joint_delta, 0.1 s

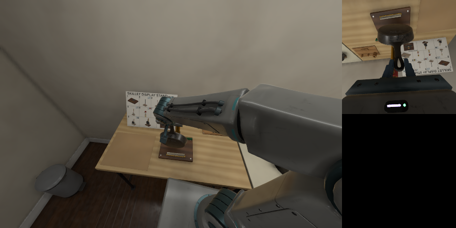R joints -51 -7 -1 131 -34 40 71, 361 245 351, 49 4 -87, -6 100 1, 28. Torso joints 582. Base. Camera 3 168 793, 68 15 -71, 22 -98 0

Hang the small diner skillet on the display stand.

R519489471519499465441473 B500500500
